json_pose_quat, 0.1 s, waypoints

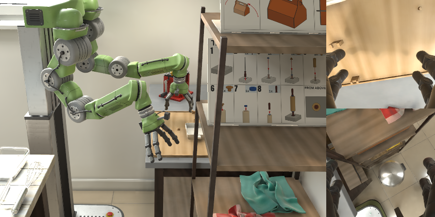R 453 -403 136, 44 -24 -87, -45 -89 2, 126, tips 18 -74 147, 18 74 147, -18 74 147, -18 -74 147. L 529 146 80, 2 12 -99, -98 22 0, 109, tips 19 63 147, 18 -63 147, -18 -63 147, -18 63 147. Base. Camera 439 -1691 869, 0 92 -40, 100 0 2
{"right": {"position": [0.453, -0.403, 0.136], "rotation": [0.069, 0.940, -0.222, 0.249], "gripper": 0.126, "thumb": [0.018, -0.074, 0.147], "index": [0.018, 0.074, 0.147], "middle": [-0.018, 0.074, 0.147], "ring": [-0.018, -0.074, 0.147]}, "left": {"position": [0.529, 0.146, 0.080], "rotation": [0.045, -0.625, 0.779, 0.038], "gripper": 0.109, "thumb": [0.019, 0.063, 0.147], "index": [0.018, -0.063, 0.147], "middle": [-0.018, -0.063, 0.147], "ring": [-0.018, 0.063, 0.147]}, "base": [0.000, 0.000, 0.000]}

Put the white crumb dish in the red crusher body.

{"right": {"position": [0.453, -0.403, 0.137], "rotation": [0.066, 0.941, -0.224, 0.244]}, "left": {"position": [0.563, 0.049, 0.082], "rotation": [0.050, -0.667, 0.742, 0.047], "gripper": 0.110}, "base": [0.000, 0.001, 0.000]}
